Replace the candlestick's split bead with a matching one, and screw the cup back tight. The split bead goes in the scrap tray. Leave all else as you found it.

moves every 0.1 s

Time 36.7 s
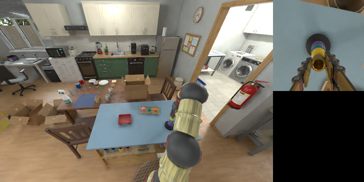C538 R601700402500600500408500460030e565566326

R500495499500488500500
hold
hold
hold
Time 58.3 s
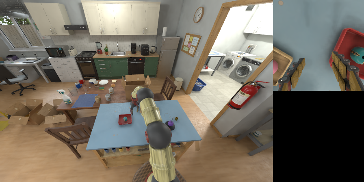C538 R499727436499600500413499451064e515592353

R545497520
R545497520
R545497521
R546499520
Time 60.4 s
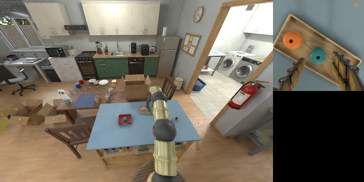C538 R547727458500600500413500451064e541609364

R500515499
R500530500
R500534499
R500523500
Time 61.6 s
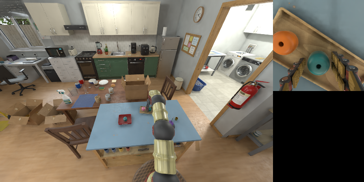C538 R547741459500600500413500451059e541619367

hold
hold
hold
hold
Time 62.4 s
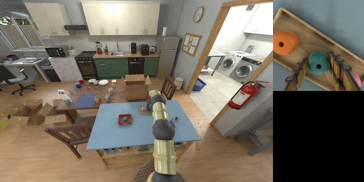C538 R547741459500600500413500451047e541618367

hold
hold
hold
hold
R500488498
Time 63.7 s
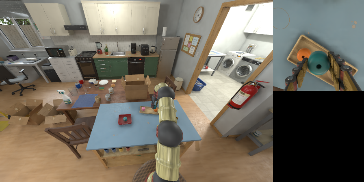C538 R560713445500600501413500451047e547590353

R531476465
R532478464
R533480463
R533482463
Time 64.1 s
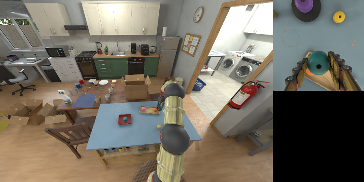C538 R574704430500600501413500451047e553577343

R533484463
R534485463
R534487462
R534488462
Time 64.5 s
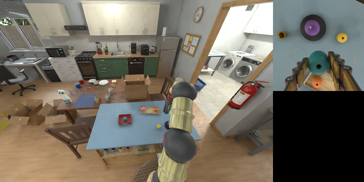C538 R589699415499600501413500451047e559569332

R532489464
R526493470
R518497478
R509499489
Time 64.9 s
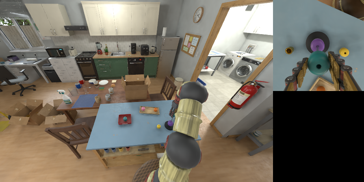C538 R600696402499600501413500451047e563565325

hold
hold
hold
R500501498
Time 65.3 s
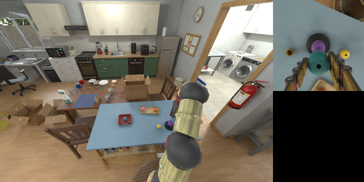C538 R601696402500600500413500451047e564565325

R500504498
R500508498
R500508499
R500505499
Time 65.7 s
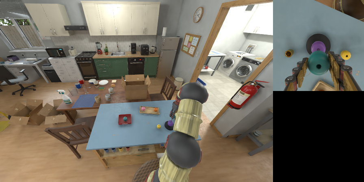C538 R601700402500600500413500451047e564566326

hold
hold
hold
R499514498
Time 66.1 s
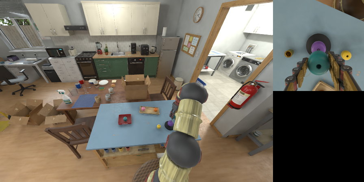C538 R601701402500600500413500451047e565566326

R499530498
R500541499
R500540500
R500531498
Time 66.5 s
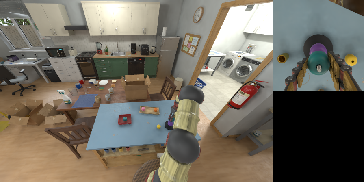C538 R601717402499600499413499451047e568575333

R500518498501500499516
R500506498
hold
hold
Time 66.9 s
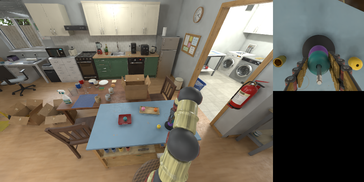C538 R601722401500600500413500451049e568578334

hold
hold
hold
hold
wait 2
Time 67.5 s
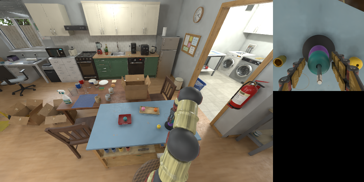C538 R601722401500600500413500451063e568578334

R500488499
R500477499
R499465499
R499460498
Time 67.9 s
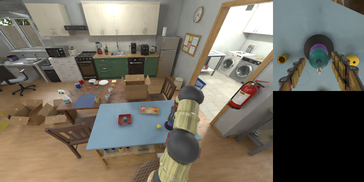C538 R601714401500600500413500451063e567573331

R500458499
R498462498500500501494
R490472497
R480483495499500500500
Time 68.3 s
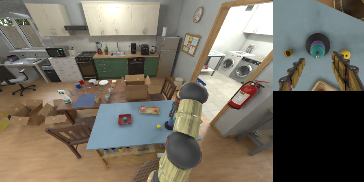C538 R599699401500600501413500451063e563565325

R467496494
R458508493
R457518492
R460524492
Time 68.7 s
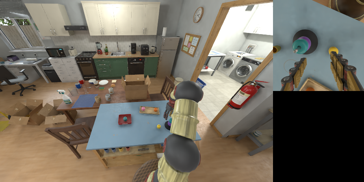C538 R585700400500600500413500451057e556563324

R465531492
R470537494
R477541495
R484541496
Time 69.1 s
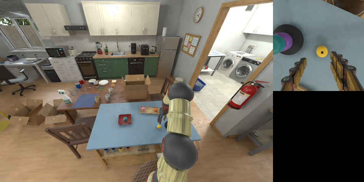C538 R570718397500600500413500451057e552569331

R490534496
R496523497
R499511498
hold
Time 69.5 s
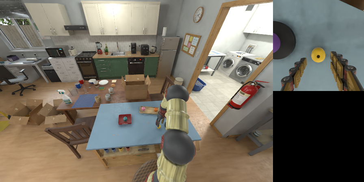C538 R568730396500600500413500451057e552575335

hold
hold
R500514499
R500530499
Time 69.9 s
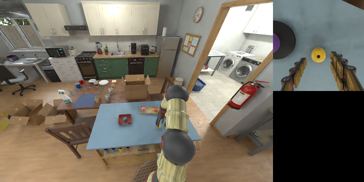C538 R568732397500600500413500451057e553577337

R500533499
R500524499
R500512498
hold
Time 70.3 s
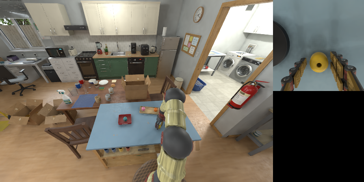C538 R568744396500600499413499451057e554585341

hold
R500497498500500500476
hold
hold
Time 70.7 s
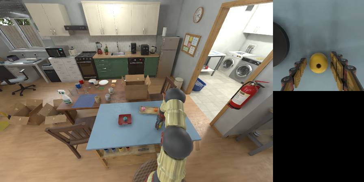C538 R568743396500600500413500451057e554585342

hold
R499498499
hold
hold
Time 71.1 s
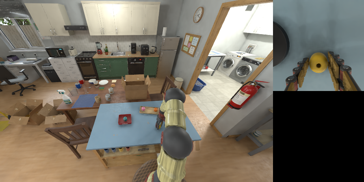C538 R568743396500600500413500451046e554585342

hold
hold
hold
R500498499501500500492
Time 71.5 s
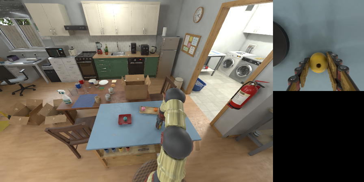C538 R568743396500600500413500451039e554585342

Re500501506
hold
hold
hold
hold
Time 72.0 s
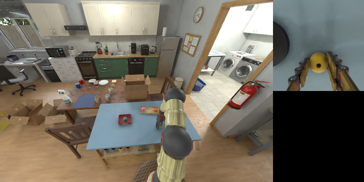C538 R568743396500600500413500451039e554584342

hold
R500489498
R500477499
R503463499
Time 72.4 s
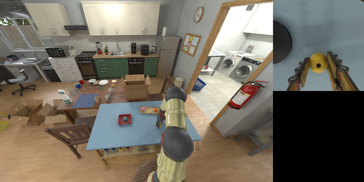C538 R568737396500600501413500451039e554581340

R506455499
R511450501
R514451501
R519452503
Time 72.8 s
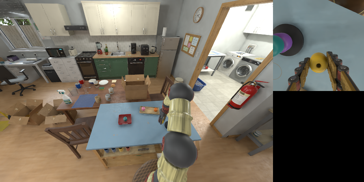C538 R573716397500600501413500451039e553569331

R524455503
R529458504
R534463504
R540471505
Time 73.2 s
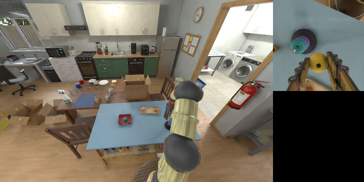C538 R585701399499600500413500451039e557563324

R542481505
R536492504
R526498503
R513499501
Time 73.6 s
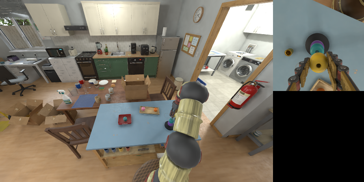C538 R600697401499600500413499451039e563564325

R503498499
hold
R499498498
hold
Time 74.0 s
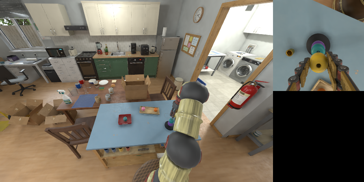C538 R601697402500600500413500451039e564564325

R500502499
R500505499
R499508498
R499509498
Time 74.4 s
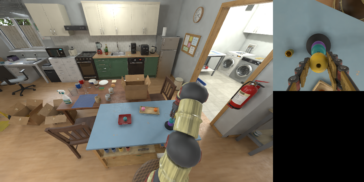C538 R601700401500600500413500451039e564566326

hold
hold
R500498498
hold
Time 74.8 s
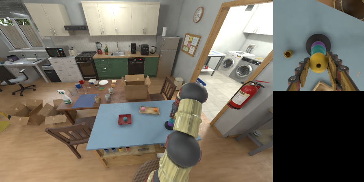C538 R601701401500600500413500451039e565566327

R499501499
R499512499
R500523499
R500524499
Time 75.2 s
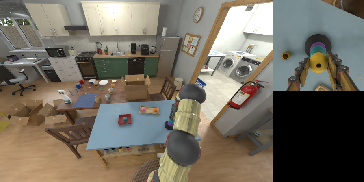C538 R601707402500600500413500451039e566569329

R500516499500500500516
R500507498
hold
hold
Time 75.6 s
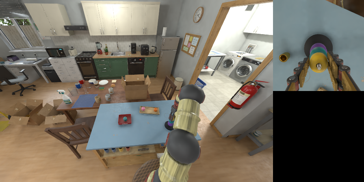C538 R601712401500600500413500451046e567572331

hold
hold
hold
hold
R499488498
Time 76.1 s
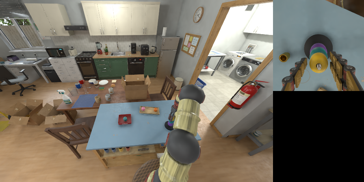C538 R601712401500600500413500451055e567572331

R499478498
R499469499
R501468499500500500493
R507472505
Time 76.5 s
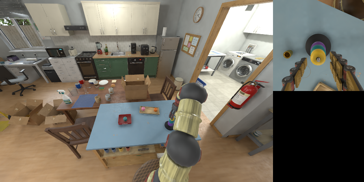C538 R601701402500600500413500451055e565566327

R515481512
R525495520
R533507526
R534518525
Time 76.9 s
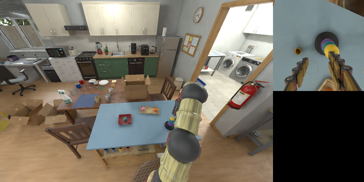C538 R611699410499600499413499451048e570572332

R531523523
R527529520
R523534516
R516540512
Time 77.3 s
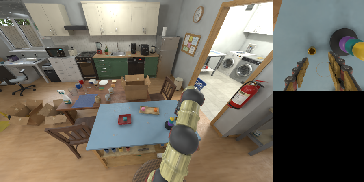C538 R623712419499600499413499451048e578587341

R511540509
R506534504
R503524500
R500511498
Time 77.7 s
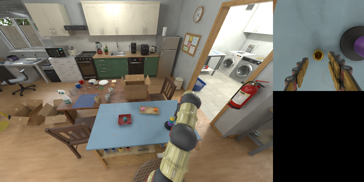C538 R626726422499600499413499451048e582599346

hold
hold
R500498499
R500501499500500500497
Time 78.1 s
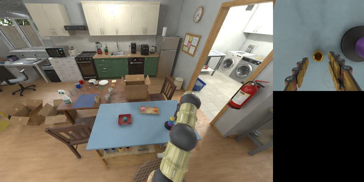C538 R627728422500600500413500451048e582599346

R500514499
R499528499
R499532498
R500524499
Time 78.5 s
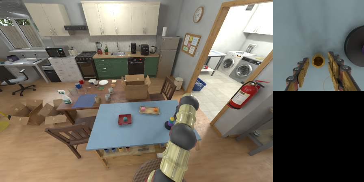C538 R627739422500600499413499451045e584606349

R500511498
R499502498
hold
R499498498501500500460
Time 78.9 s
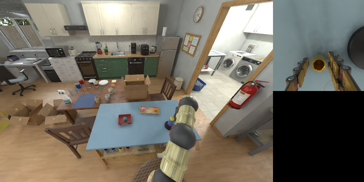C538 R626742422500600500413500451045e584608349

R500498499501500500460
R500498499500500500460
hold
R499498498500500500460
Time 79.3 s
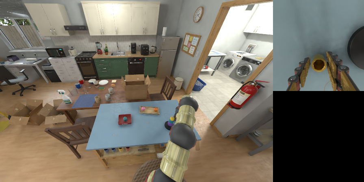C538 R627742422500600500413500451040e584608349

R499498498500500500464
hold
hold
hold
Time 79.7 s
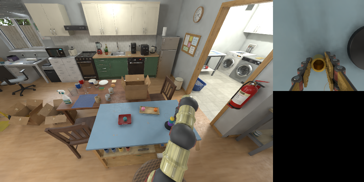C538 R626742422500600500413500451030e584608349

hold
hold
hold
R500488498
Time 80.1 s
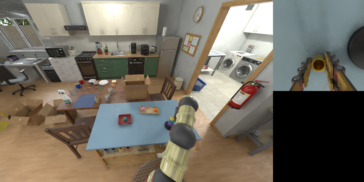C538 R626742422500600500413500451030e584608349

R499477498
R498462498
R495453495
R491448492
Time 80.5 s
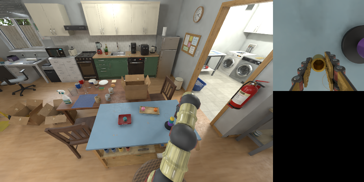C538 R625729421500600500413500451030e581598345

R488449489
R484452487
R481455484
R477458481
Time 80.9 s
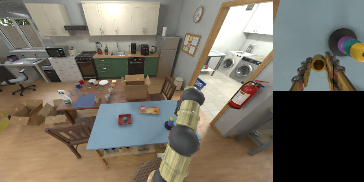C538 R619708416500600500413500451030e575581338

R473462478
R468471474
R466480472
R471490476
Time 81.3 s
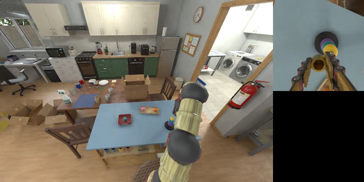C538 R608697407500600501413501451030e566567328

R479497482
R489501490
hold
hold
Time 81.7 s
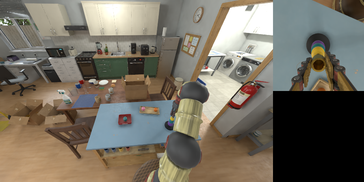C538 R601696402500600500413500451030e564564325

hold
hold
hold
R499497498
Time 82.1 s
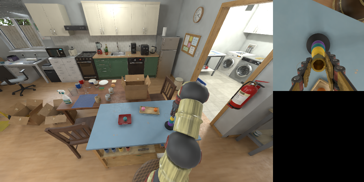C538 R601696402500600500413500451030e564564325

hold
hold
R500501499
R500505499
R499506499
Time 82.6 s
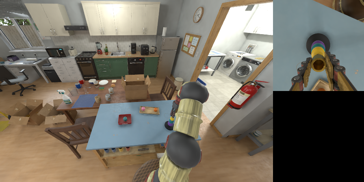C538 R601697402500600500413500451030e564565326

R499505499
R500505498
R500505498
R499504498
